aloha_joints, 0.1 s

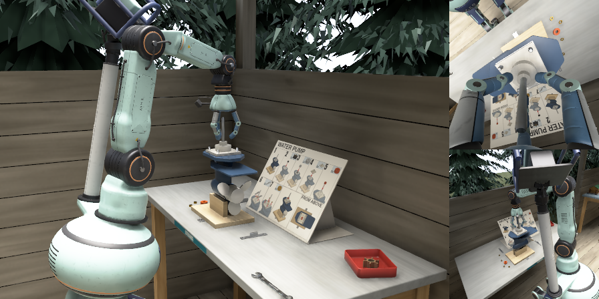R joints -18 -9 106 -5 72 -9, 343 95 1036, 0 -2 -100, 89 46 -1, 44, tips 0 -30 147, 26 15 147, -26 15 146. Torso joints 141. Base. Camera -430 -1376 1313, 46 87 -20, 88 -47 0
[-0.309, -0.153, 1.848, -0.083, 1.263, -0.151, 0.31, 0.000, -0.030, 0.147, 0.026, 0.015, 0.147, -0.026, 0.015, 0.146, 0.141, 0.000, 0.000, 0.000]

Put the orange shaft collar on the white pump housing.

[-0.313, -0.162, 1.802, -0.082, 1.319, -0.152, 0.31, 0.000, -0.030, 0.147, 0.026, 0.015, 0.147, -0.026, 0.015, 0.146, 0.141, 0.000, 0.000, 0.000]
